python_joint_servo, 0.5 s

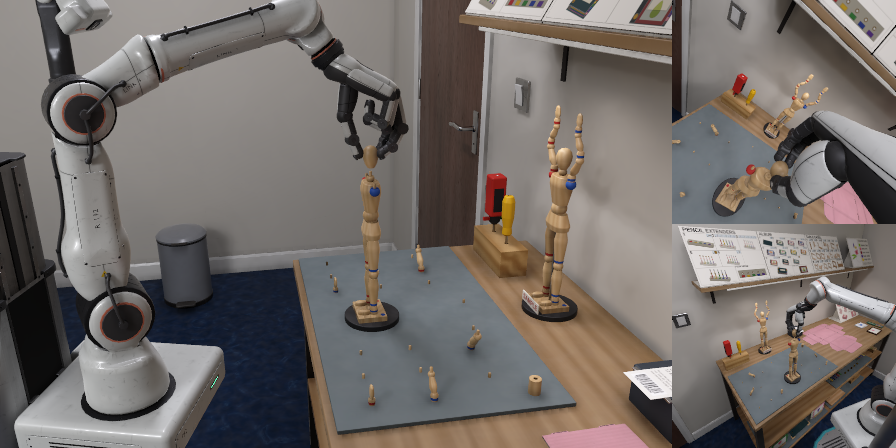R joints -39 -7 85 -38 80 0, 485 301 391, 0 -2 -100, 95 30 0, 23, tips 21 44 177, 33 88 178, 8 88 177, -14 61 80, -31 59 72. Torso joints 383. Camera 626 -925 697, -16 92 -35, 99 16 -3
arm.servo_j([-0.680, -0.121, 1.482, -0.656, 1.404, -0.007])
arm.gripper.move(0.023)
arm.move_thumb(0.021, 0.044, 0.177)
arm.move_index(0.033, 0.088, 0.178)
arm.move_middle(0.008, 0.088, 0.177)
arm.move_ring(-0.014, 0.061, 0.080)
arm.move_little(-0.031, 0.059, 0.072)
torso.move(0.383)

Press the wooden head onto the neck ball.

arm.servo_j([-0.679, -0.111, 1.488, -0.657, 1.409, -0.010])
arm.gripper.move(0.008)
arm.move_thumb(0.022, 0.054, 0.175)
arm.move_index(0.033, 0.083, 0.177)
arm.move_middle(0.008, 0.085, 0.176)
